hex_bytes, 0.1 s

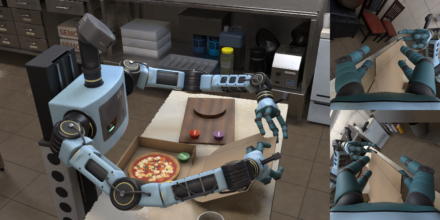R 282 768 959, 59 37 72, 38 66 -65, 64, tips 19 -40 131, 19 40 131, -19 40 131, -19 -40 131. L 335 777 1114, 4 41 -91, -69 -65 -32, 64, tips 19 40 131, 19 -40 131, -19 -40 131, -19 40 131. Base. Camera 961, -3 51 86, 100 5 0

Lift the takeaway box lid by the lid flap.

8008008008008008006E88008008008008008008008008008008008007337BD79E8427BE7D26D5800800800800800800800800800800800800800800800
